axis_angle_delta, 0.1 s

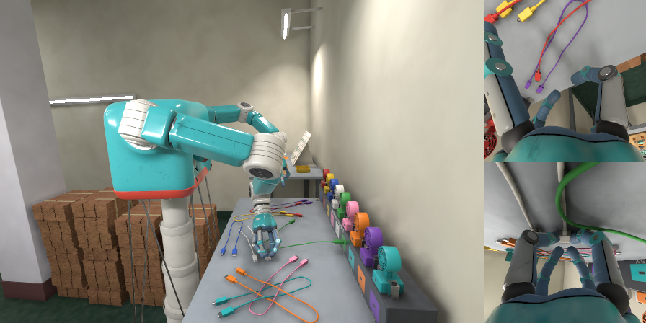R 347 -164 17, 9 -58 -81, 87 -34 34, 17, tips 0 -18 121, 16 0 120, 0 12 119, -13 0 118. L 425 306 120, 0 0 -100, -99 -14 0, 26, tips 0 20 111, 96 0 108, 0 -20 111, -96 0 109. Base. Camera 318 -886 465, -6 98 -19, 100 5 -5

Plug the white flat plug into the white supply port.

right position: 0.0 -0.1 -0.2; rotation: -0.35 0.94 -0.04 0.1; gripper: 0.0; thumb: 0.0 3.0 -2.2; index: -3.7 0.0 -3.3; middle: 0.0 -3.3 -3.0; ring: 3.3 0.0 -3.0
left position: 0.1 0.0 0.0; gripper: 2.6; thumb: 0.0 0.0 0.0; index: 0.0 0.0 0.0; middle: 0.0 -0.1 0.0; ring: -0.1 0.0 0.0
base: 0.0 0.0 0.0
